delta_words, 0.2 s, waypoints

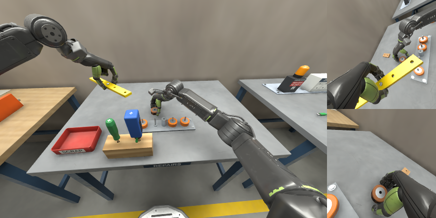R -51 440 502, -23 97 -13, -43 2 90, 64, tips 15 7 125, 21 86 126, 4 86 126, -12 86 122, -27 88 109. L -236 228 425, -5 100 3, -58 0 -81, 26, tips 15 -27 124, 24 -67 125, 6 -67 125, -10 -43 56, -22 -42 51. Base. Head -4 41. Camera 462, 0 65 76, 100 0 0

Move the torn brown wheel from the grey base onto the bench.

R up 4 open 5t500495500i500505500m500505500r500506500l500503499 L up 1 ccw 1 close 14t504467487i498519494m499516493r500500500l501501501 B500500500 E502500
